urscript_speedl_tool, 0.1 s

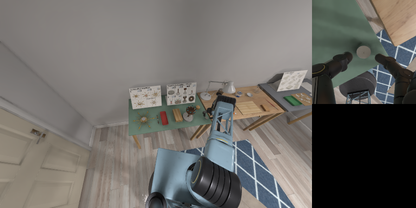R 674 1178 693, 0 100 0, 88 0 -47, 50, tips 0 -38 175, 30 125 157, 0 36 178, -30 124 157. Base. Camera 2009, 0 79 61, 100 0 0

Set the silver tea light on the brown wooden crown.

speedl(in_tool([-0.002, -0.001, 0.024, 0.00, 0.00, 0.00]), a=5)
rq_move(171)
set_thumb([0.000, 0.000, 0.000])
set_index([0.000, 0.000, 0.000])
set_middle([0.000, 0.000, 0.000])
set_ring([0.000, 0.000, 0.000])
set_base([0.000, 0.000, 0.00])
